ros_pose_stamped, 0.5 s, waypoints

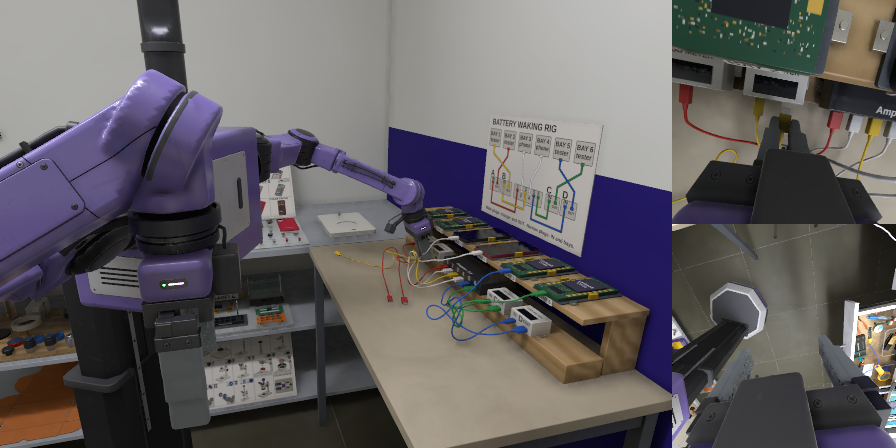R 279 -360 315, 0 0 -100, 42 -91 0, 94. L 463 606 69, 27 14 -95, 45 -89 0, 16. Base. Camera 479 -656 556, -22 93 -30, 97 22 -1
right_pose: {position: {x: 0.2793, y: -0.3598, z: 0.3147}, orientation: {x: -0.976, y: -0.216, z: -0.001, w: 0.001}}
right_gripper: {position: 0.0940}
left_pose: {position: {x: 0.4627, y: 0.6058, z: 0.0690}, orientation: {x: -0.961, y: -0.227, z: -0.151, w: 0.037}}
left_gripper: {position: 0.0157}
base: {forward: 0.0000, left: 0.0000, turn_left: 0.000}

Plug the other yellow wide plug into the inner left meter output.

right_pose: {position: {x: 0.2793, y: -0.3597, z: 0.3147}, orientation: {x: -0.976, y: -0.216, z: -0.001, w: 0.001}}
left_gripper: {position: 0.0000}
